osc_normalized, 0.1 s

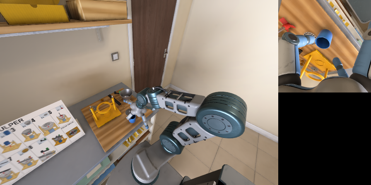R 314 -156 133, 35 0 -94, 0 100 0, 73, tips 0 -46 158, 125 0 137, 0 46 158, -125 0 137. Base. Camera 0 104 701, 54 -52 -66, -70 -72 0

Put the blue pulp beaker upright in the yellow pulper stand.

[0.032, 0.002, -0.061, 0.000, 0.000, 0.000, 0.08, 0.000, 0.000, 0.000, 0.000, 0.000, 0.000, 0.000, 0.000, 0.000, 0.000, 0.000, 0.000, 0.000, 0.000, 0.000]
